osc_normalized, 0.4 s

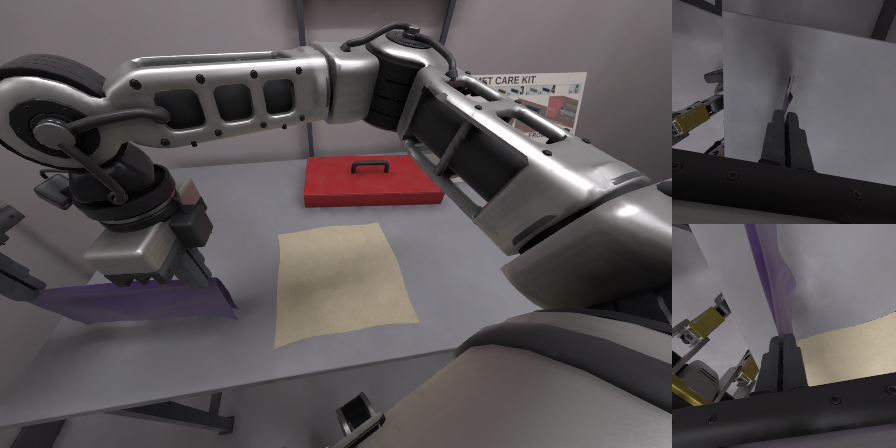R 344 45 151, 1 0 -100, 91 -41 1, 2. L 432 244 152, 1 0 -100, 92 -40 1, 2. Base. Head -28 45. Camera 112 -39 414, 62 -34 -70, -48 -88 0

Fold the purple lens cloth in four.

[-0.052, 0.025, -0.211, 0.000, 0.000, 0.000, 0.91, -0.051, 0.022, -0.214, 0.000, 0.000, 0.000, 0.90, 0.000, 0.000, 0.000, 0.000, 0.000]
